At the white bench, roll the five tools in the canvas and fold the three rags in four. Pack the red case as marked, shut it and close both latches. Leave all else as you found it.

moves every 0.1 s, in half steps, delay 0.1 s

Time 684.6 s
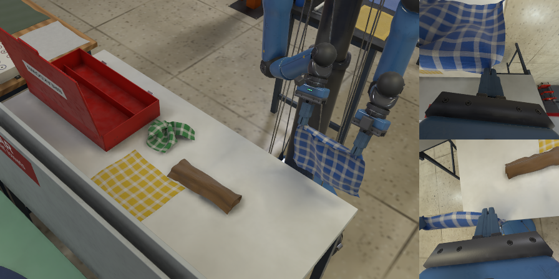C546 R583753510479586453424515563002e568755592 L620753477469585458568489427002e663755557

hold
hold
hold
hold
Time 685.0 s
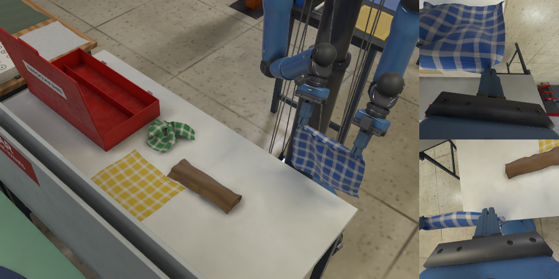C546 R583753510479586453424515563002e568755592 L620753477469585458568489427002e663755557

hold
hold
hold
hold
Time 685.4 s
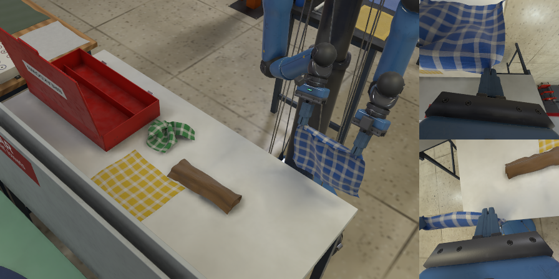C546 R583753510479586453424515563002e568755592 L620753477469585458568489427002e663755557

hold
hold
hold
hold
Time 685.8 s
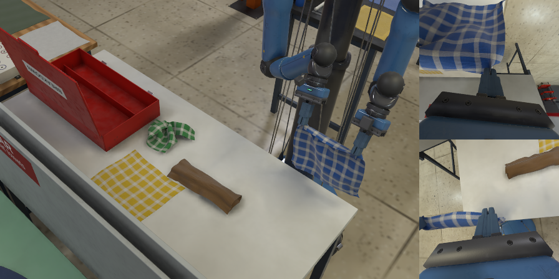C546 R583753510479586453424515563002e568755592 L620753477469585458568489427002e663755557

hold
hold
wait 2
R492510494 L493510492
R485520483503500500500 L485522483501500498500
